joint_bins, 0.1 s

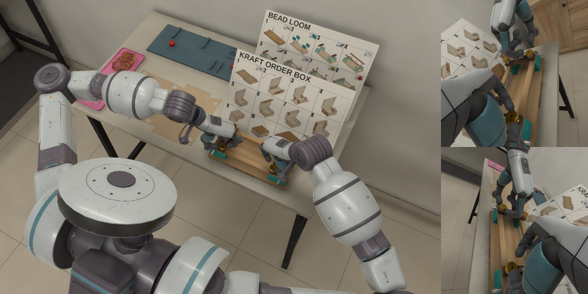R joints 104 70 -53 129 96 -70 -4, 586 -201 908, 0 0 -100, 48 88 0, 15, tips 24 33 133, 26 83 135, 8 54 93. L joints 128 46 -83 131 75 -63 33, 588 -9 884, 1 0 -100, -56 83 -1, 15, tips 24 -33 133, 26 -81 135, 9 -55 79. Torso joints 251. Base. Camera -41 -398 2068, 45 28 -85, 47 -88 -5

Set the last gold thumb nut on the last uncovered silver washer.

128 128 128 128 128 128 128 34 128 128 128 128 128 128 128 128 128 128 128 128 128 128 128 128 36 128 127 128 129 129 128 128 129 129 128 128 128 128
